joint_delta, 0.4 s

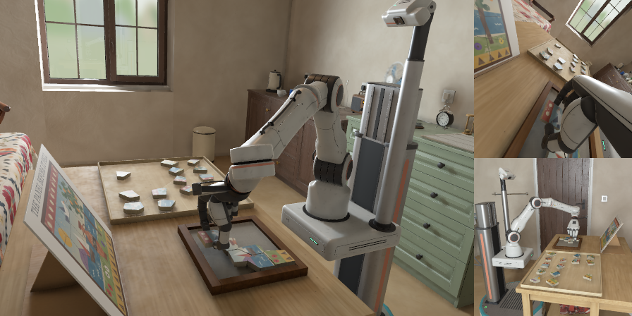R joints -34 33 78 -69 114 92, 598 206 46, 0 -4 -100, -1 -100 4, 31, tips 22 30 159, 23 103 160, 9 64 89, -14 61 79, -31 59 72. Torso joints 324. Base. Camera 931 988 529, -42 -86 -30, -90 43 7

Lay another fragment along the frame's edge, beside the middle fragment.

R501519472505522499485t500505499i501496499m500500500r500500500l501500500 B500500500
